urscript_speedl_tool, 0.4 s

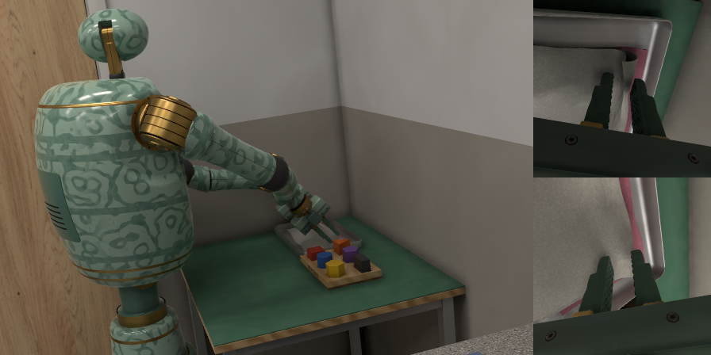R 118 617 1841, 59 79 16, 76 -62 20, 20. L 75 620 2022, 59 79 16, 79 -61 10, 20. Base. Camera 656, -3 22 97, 99 12 0

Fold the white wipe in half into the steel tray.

speedl(in_tool([0.001, -0.001, -0.030, 0.00, 0.00, 0.00]), a=5) # right
rq_move(208) # right
speedl(in_tool([0.000, -0.001, -0.030, 0.00, 0.00, 0.00]), a=5) # left
rq_move(210) # left
set_base([0.000, 0.000, 0.000])
